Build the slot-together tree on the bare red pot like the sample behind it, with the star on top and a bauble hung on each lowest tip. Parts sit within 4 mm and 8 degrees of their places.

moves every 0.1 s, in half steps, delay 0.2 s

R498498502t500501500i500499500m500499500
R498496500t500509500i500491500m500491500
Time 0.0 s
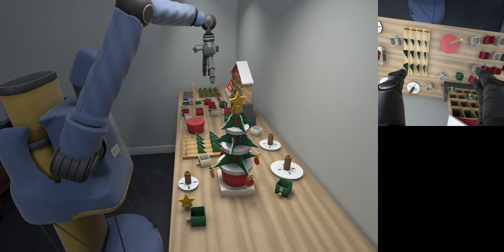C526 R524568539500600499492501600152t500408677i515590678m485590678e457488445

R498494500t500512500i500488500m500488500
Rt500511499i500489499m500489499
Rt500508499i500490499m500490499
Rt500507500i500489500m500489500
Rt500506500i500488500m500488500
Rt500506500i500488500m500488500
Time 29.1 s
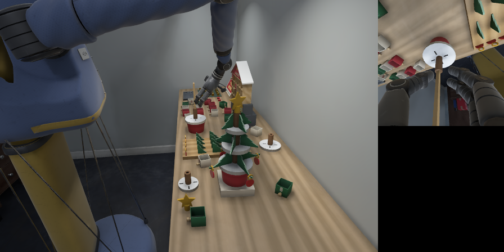C526 R512604544452584524452497412027t500475677i515525678m485524678e525472427

R520488476495490493500t500503501e491468514
R524496466496488491500t500501500i500499500m500499500e491470512
R531502452496486491500t500509497i500493498m500493498
R540510431494482488500t500502500i500497500m500498500e500492484
R547518416495480485500t500506498i500496499m500496499e507514469
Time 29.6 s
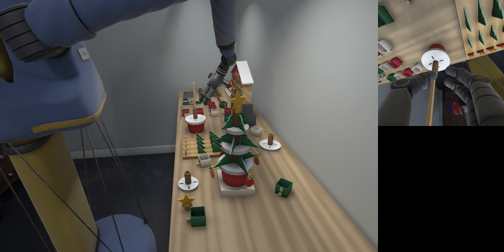C526 R519602535455588517460498408017t500479677i515520678m485519678e523464428

R548524412495480485500t500497501i500501501m500501501e510524463
R546524416495480487500e508520465
R535520434496484489500e508528473
R528518447496488489500e506520475
R529520445496488489500e505518479
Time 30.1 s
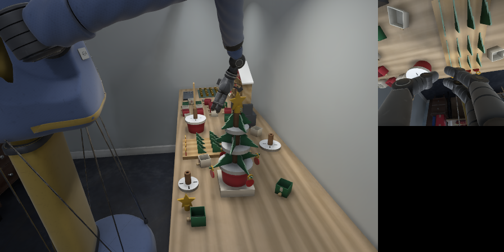C526 R533607513464593508477499403012t500482676i515517678m485517678e525468417

R533522434497486487500e506524466
R542528421497482485500e508538448
R546532414499480485500e506534448
R543534419499482487500e503526451
R535530434499486487500e503536458
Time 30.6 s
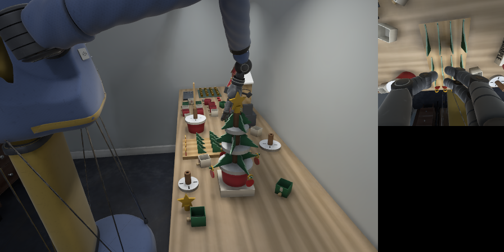C526 R544614495474596502491500400013t500481676i515517678m485517678e526474404

R522524458498490491500e503534468
R512520474499494496500e503522488
R510524484499496496500
R509528486499496496500
R504528491
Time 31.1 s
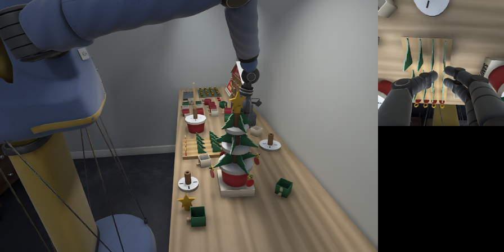C526 R552623481481598500502500400013t500481676i515517678m485517678e527480396

R499524496e504532493
R496514499e503530495
hold
R497496503
hold
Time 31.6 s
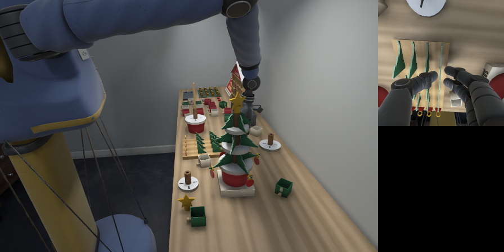C526 R553629479482598499503500400013t500481676i515517678m485517678e527485395

hold
hold
R500514502
R500532502500498498500
R498544502
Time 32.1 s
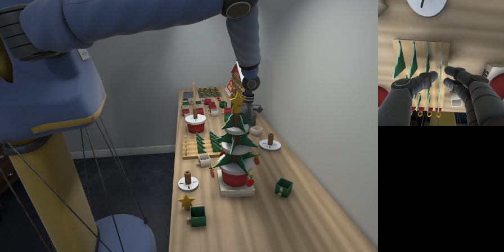C526 R553629479482598499503500400013t500481676i515517678m485517678e528486396

R498544502
R498538502500500500500
R498528502
R498512502
hold
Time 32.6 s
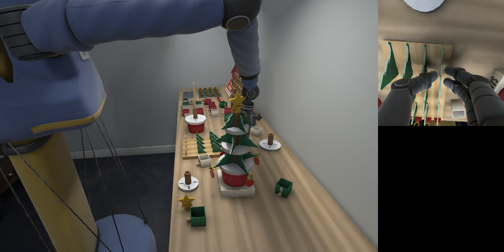C526 R553641479482598499504500400013t500481676i515517678m485517678e528493398

hold
hold
hold
R498498500t500504500i500495500m500495500
hold
Rt500504500i500495500m500495500
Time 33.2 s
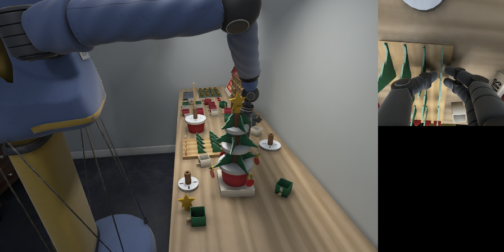C526 R553642479482598499504500400013t500481676i515517678m485517678e529494398

Rt500504500i500495500m500495500
Rt500504500i500495500m500495500
R498496502t500504500i500495500m500495500
R498488502t500506497i500495497m500495497
R498478502t500514493i500490494m500489494
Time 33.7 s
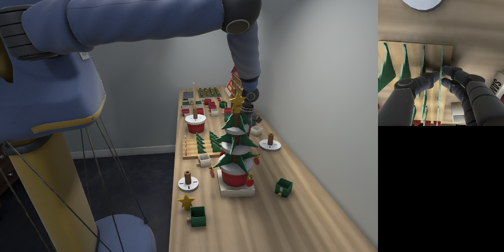C526 R553642479482598499504500400001t500487677i515510679m485510679e528494398

R498466502t500520489i500485492m500485492
R498458502
R498456500m500485493
R494458501t500518491
R479458501
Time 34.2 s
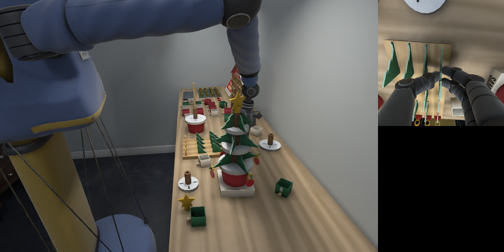C526 R553635479483599500504500400000t500489675i515509677m485509678e528488396

R467454501
R461458501
R459464501e496480491
R453470500e495480487
R442474501
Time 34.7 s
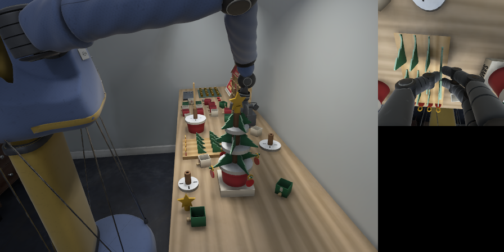C526 R546624479483599500504500400000t500489675i515509677m485509678e526481391

R418478502
R395482501498500500500
R389492502498500498500e498496483
R393498503
R409502502500500500500
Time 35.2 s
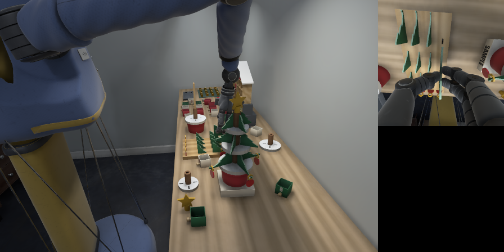C526 R525618478484599499504499400000t500489675i515509677m485509678e525478386

R426504500498500500500
R430506501
R420508502500498500500e504510511
R402510500500498498500
R389514500499500496500
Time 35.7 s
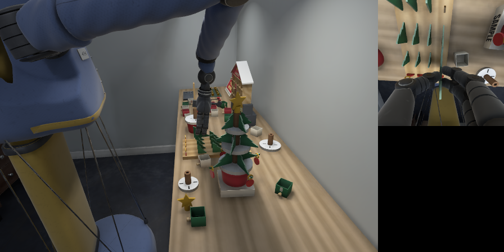C526 R502620478486599498504499400000t500489675i515509677m485509678e526480387

R394520499497500495500
R408522500497500495500e508526545
R434520500499500494500e506520538
R455518498499500496500
R458526497497500495500
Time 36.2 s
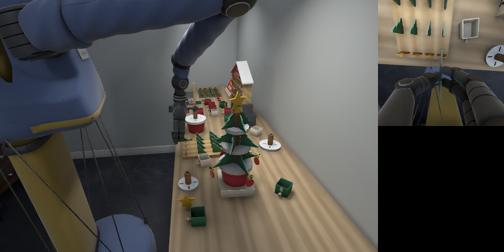C526 R476626477491600497504497400000t500489675i515509677m485509678e528486398

R456536496497500493500
R467534499499500494500
R484530500499500496500
R494530501
R496530499
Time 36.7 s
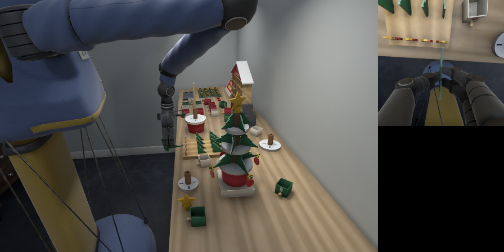C526 R467634476496600496504496400000t500489675i515509677m485509678e529494408

R498518500
hold
hold
hold
hold
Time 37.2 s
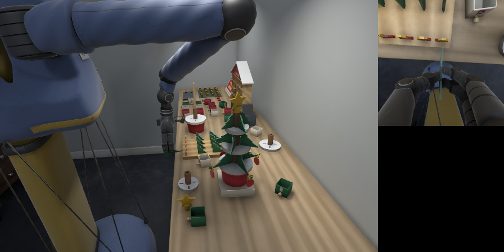C526 R467639475496600496504496400000t500489675i515509677m485509678e529499408

R505498503
R512498503498498502500
R514496501e499488494
R514494501
R512494501
R514496501
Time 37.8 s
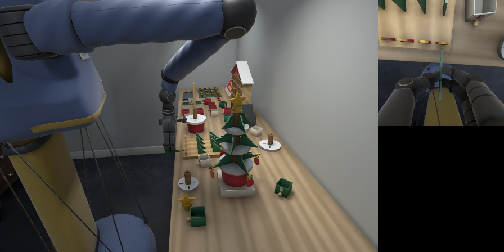C526 R470639476496600494505495400000t500489675i515509677m485509678e529496407

R514496503
R510496502
R506496501
R502494502
R500490502
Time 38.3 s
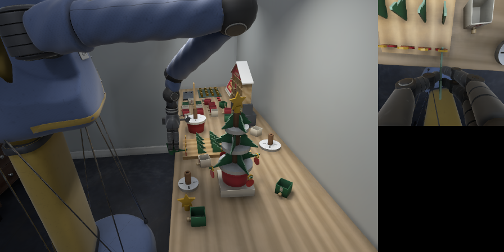C526 R473638476495600494505495400000t500489675i515509677m485509678e529495405

R498488502
R498484502
R498480502
R498468502
R496458501
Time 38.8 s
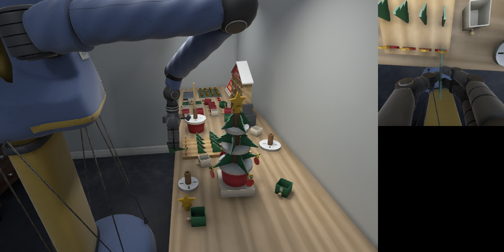C526 R474635476496600495505495400000t500489675i515509677m485509678e529493405

R498456502
R497462503500504500500e495468493
R499466512500518500500
R500466520500534500500
R500466527500546500500
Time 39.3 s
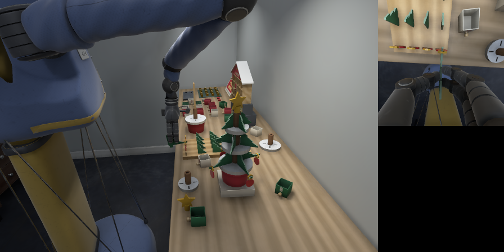C526 R474626476496600495502495400000t500489675i515509677m485509678e528484404

R501464533500554500500
R499468531500550502500e498486500
R500474527500544502500e498488500
R503476533500550500500e497494505
R503476542500560500500e498498510
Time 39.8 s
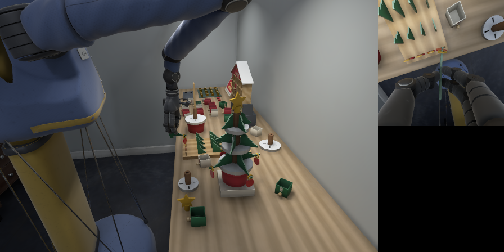C526 R474617483494600497459495409000t500489675i515509677m485509678e528480405

R505474552500566500500
R507478559500570500500
R504484562500572500500
R505484567500572500500e504510530
R507486569500570500500e503508533
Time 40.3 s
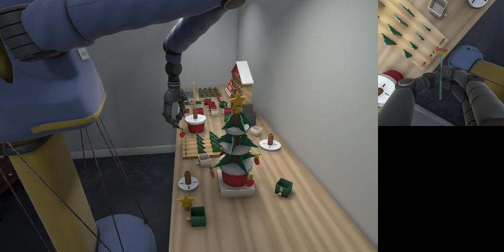C526 R476611497493600501414495449000t500489675i515509677m485509678e528480411

R507488571500568500500e502512537
R506492565500564500500e500514537
R505492559500558500500e501512531
R506494555500554500500e498512534
R505496559502554498500
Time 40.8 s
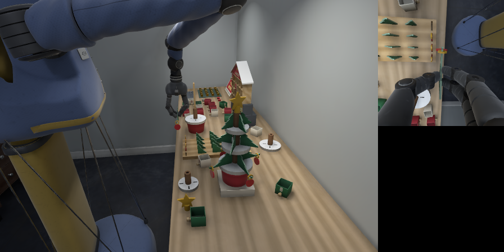C526 R478609515495600504401494510000t500489675i515509677m485509678e527483423

R506496565502562498500
R509496570500570500500
R510498572500570500500
R509502570500570500500e492518554
R510504564500570500500
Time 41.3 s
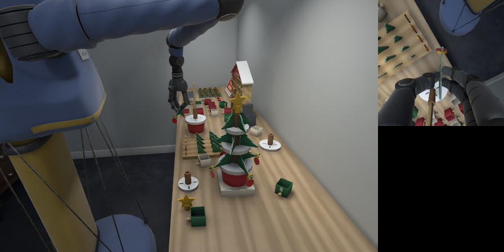C526 R481608532498600506423494564000t500489675i515509677m485509678e526488437

R510506558500566498500e488502553
R507510541500552498500e488482542
R506512530500540498500e491490533
R509518523500536500500e495516521
R510522519502536500500e500532510
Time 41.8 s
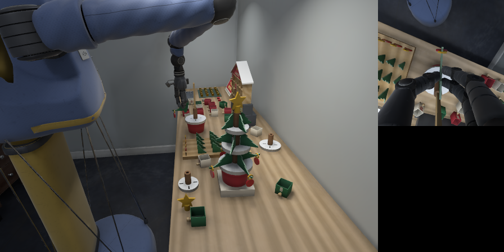C526 R484610547502600506471495596000t500489675i515509677m485509678e523487450

R511524515502530498500e501528506
R508524510500520498500
R506526508
R505526503500502500500
R502516500
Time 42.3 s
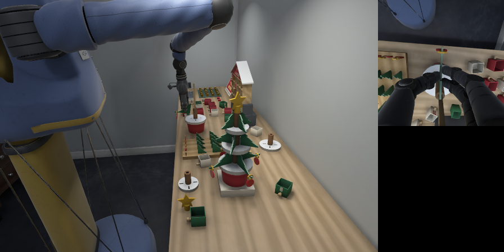C526 R487617551504600505497495600000t500489675i515509677m485509678e522494454

R500504500m500484493
hold
hold
hold
R498500502501500496500
R500502502500500492500
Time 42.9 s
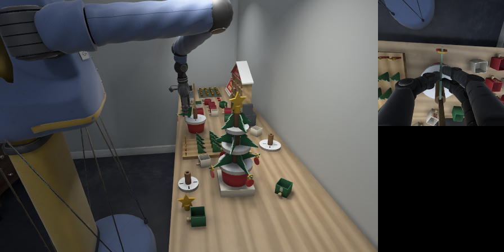C526 R488620551504600506497495600000t500489675i515509677m485509678e522496453

R501504504501500488500
R503504505501500486500
R502506502501500488500
R500508502500500492500
R500508502
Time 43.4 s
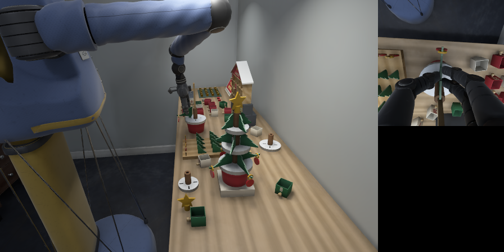C526 R489621552513599506496494600000t500489675i515509677m485509678e521495457

R498508502
R498508502
R498508502
R498508500
R498508500
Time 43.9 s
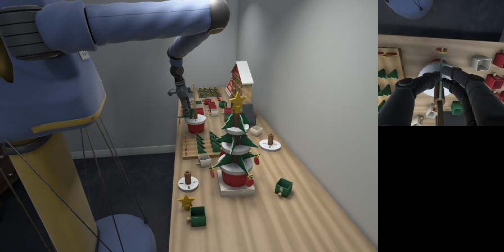C526 R490624552515599506496494600000t500489675i515509677m485509678e521496458

R498506502
hold
hold
hold
Rt500516492i500487494m500486493
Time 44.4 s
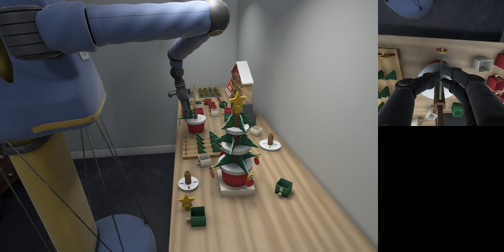C526 R489626552515599506496494600000t500489675i515509677m485509677e521498459

Rt500507497i500494498m500493497
Rt500499500i500501500m500501500
R498496502t500498500i500502500m500502500
R496480501t500497500i500503500m500503500e500486500
R494462501t500497500i500503500m500504500e498470502
R489450502t500497500i500503500e498470500
R488450499i500504500m500504500e499474496
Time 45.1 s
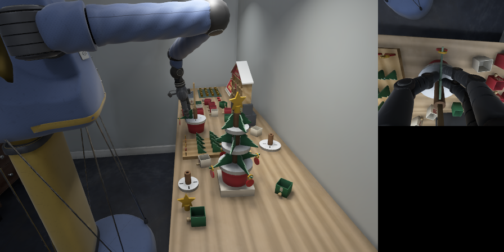C526 R489623552515599506496494600004t500485676i515512678m485512678e521494459

R495454497500496500500m500503500
R496470491498486500500t500499500m500503500
R502472482498470500500
R506474475500458500500t500499501i500501500
R507478471500454500500t500499501
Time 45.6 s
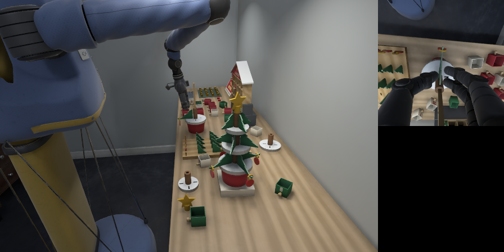C526 R488612550515599507488495599011t500483676i515516678m485516678e521486455

R509482471498456500500e511478451
R513486470498456500500e509476451
R518488467500452498500
R530492460500440498500
R542494452498432500500
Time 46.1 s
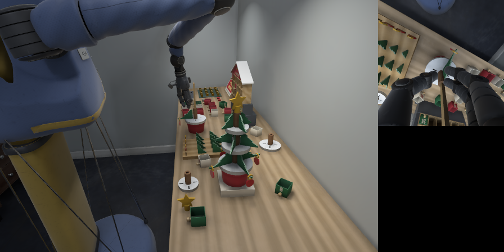C526 R491608542511599512448495585013t500482677i515517678m485517678e524480440

R549500447498430500500e509486416
R555502449500430498500
R559504448500428498500
R559506448498430498500
R558508452498436498500e500492445
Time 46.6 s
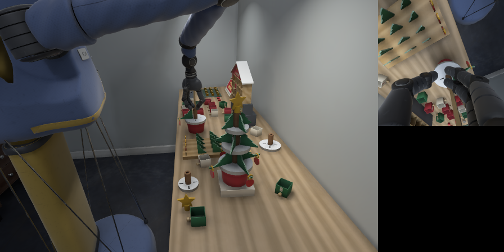C526 R504608528503599517407496537013t500482677i515517678m485517678e527476417

R553508457500442498500e498488456
R548508462500448498500e498490465
R545508463500450498500e497494475
R552510458500442498500e497490477
R560514452500434498500e496486481
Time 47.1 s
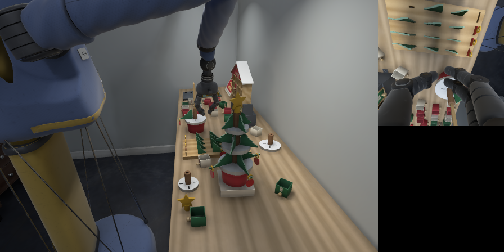C526 R519610516494599516402497481013t500482677i515517678m485517678e526473406

R563516449500430498500e496484491
R562518450500428498500
R562520452500428498500
R557524455500430498500
R548524462500438498500e505516515
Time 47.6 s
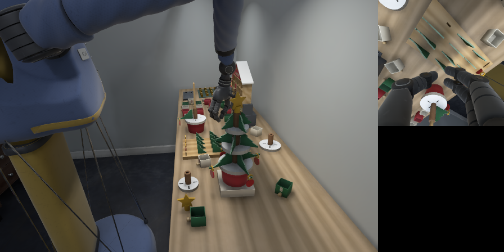C526 R536615502486598511433498426013t500482677i515517678m485517678e525468405

R538524470500448498500e510542502
R526524477500460498500e511550498
R520524482500464498500e509546498
R520530482500462498500e509554504
R522538482500458498500e509556506
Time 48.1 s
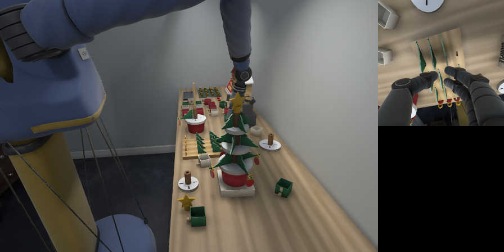C526 R548622493482598504477500403013t500482677i515517678m485517678e527476405

R515538487500470498500e507550514
R506534493498484498500e505548503
R500536498498494498500e505554503
R498548500500498500500e505556505
R500544502e505542507
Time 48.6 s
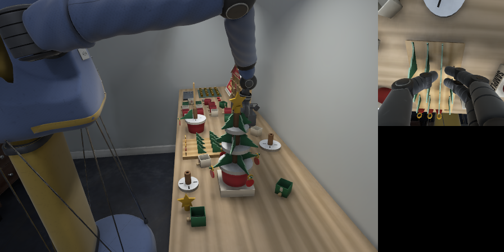C526 R553633490482598499504500400013t500482677i515517678m485517678e529489406

R498536502e502536509
R498516502
R496504501
hold
hold
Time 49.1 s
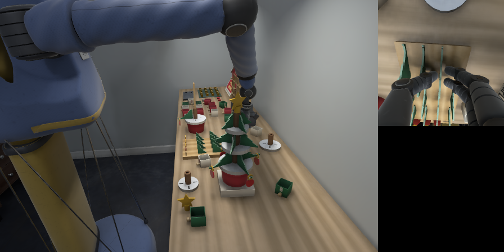C526 R553642490482598499504500400013t500482677i515517678m485517678e529496407

hold
hold
R500498502t500504500i500496500m500497500
Rt500505500m500496500
Rt500505500i500496500m500496500
Rt500505500i500495500m500496500
